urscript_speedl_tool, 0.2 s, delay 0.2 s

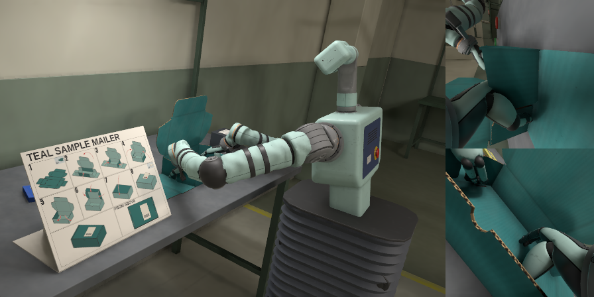R 36 649 1647, -2 100 1, -90 -2 43, 81, tips 14 -10 103, 17 84 105, 4 86 104. L -102 646 1517, -50 77 38, -61 -1 -79, 0, tips 13 -22 104, 17 -32 101, 4 -32 101. Base. Camera 1441, 4 32 95, 99 -14 0

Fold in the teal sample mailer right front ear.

speedl(in_tool([-0.013, 0.021, -0.162, 0.00, 0.00, 0.00]), a=5) # right
rq_move(58) # right
set_thumb([0.004, 0.055, 0.010]) # right
set_index([0.000, -0.032, 0.010]) # right
set_middle([0.000, -0.021, 0.004]) # right
speedl(in_tool([-0.001, 0.000, 0.004, 0.00, 0.00, 0.00]), a=5) # left
rq_move(255) # left
set_thumb([0.000, 0.000, 0.000]) # left
set_index([0.000, 0.000, 0.000]) # left
set_middle([0.000, 0.000, 0.000]) # left
set_base([0.000, 0.000, 0.00])
